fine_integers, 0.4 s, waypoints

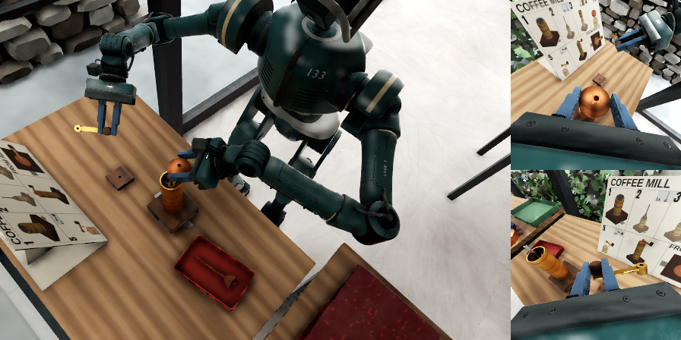R 507 -274 1002, 68 48 -56, 59 -81 1, 20. L 477 -57 1039, 29 -72 -63, -92 -38 1, 53. Base. Camera 769 242 1754, -49 -19 -85, -60 78 17
50654,-27431,100241,-24206,-7946,-12994,2028,47712,-5671,103947,20546,-13715,9694,5337,0,0,0

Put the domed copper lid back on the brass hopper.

50636,-27417,100239,-24197,-7948,-12997,0,48806,-7476,102798,20422,-13859,9747,4345,-3,1,0
